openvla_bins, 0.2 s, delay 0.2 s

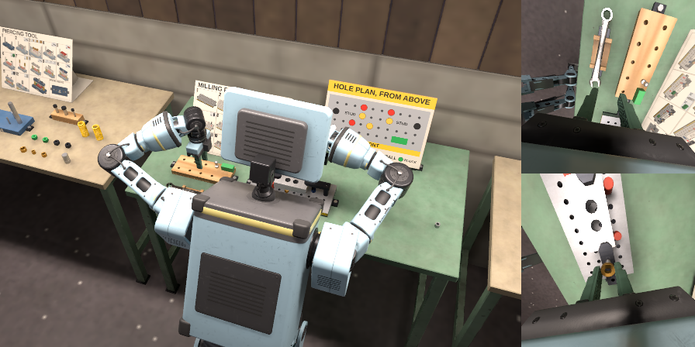R 204 4 1831, 5 68 73, 33 -70 63, 24. L -221 -45 1836, 4 68 73, 34 -69 63, 36. Base. Camera 1468, -4 -68 -73

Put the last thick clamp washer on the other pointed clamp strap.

128 129 129 127 127 129 0 128 128 128 128 128 128 84 128 128 128
